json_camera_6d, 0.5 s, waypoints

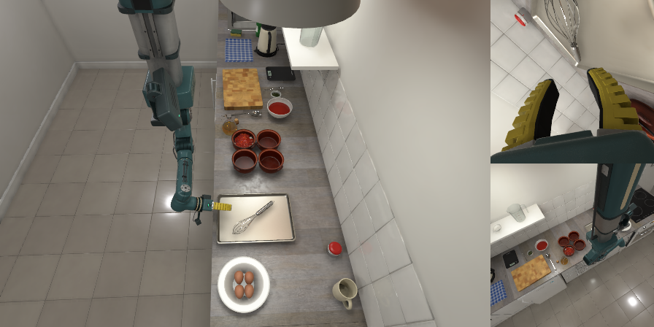R -86 213 1282, 89 18 42, -45 14 88, 44. Base. Camera 1298, 3 -57 -82
{"arm": {"position": [-0.086, 0.213, 1.282], "rotation": [-0.097, 0.975, -0.201, -0.445, 0.138, 0.885], "gripper": 0.044}, "base": [0.000, 0.000, 0.000]}

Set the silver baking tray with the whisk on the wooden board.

{"arm": {"position": [-0.153, 0.232, 1.287], "rotation": [0.012, 0.894, -0.447, -0.266, 0.434, 0.861], "gripper": 0.047}, "base": [0.000, 0.000, 0.000]}
